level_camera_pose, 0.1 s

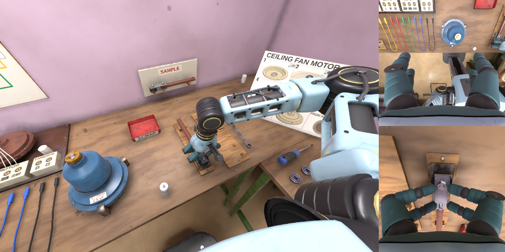R 43 473 292, -4 100 7, -88 -1 -48, 17, tips 19 -17 109, 19 16 108, -19 16 109, -19 -17 109. L -370 56 144, 0 100 0, 91 0 42, 112, tips 19 66 131, 19 -66 131, -19 -66 131, -19 66 131. Base. Head -25 47. Camera 515, 0 73 68, 100 0 0
R511618323496600507412499452017t500500500i500500500m500500500r500500500 L408514286500600500591500542112t500500500i500500500m500500500r500500500 B500500500 E500500

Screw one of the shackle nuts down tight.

R508618320491600502466499406017i500501500
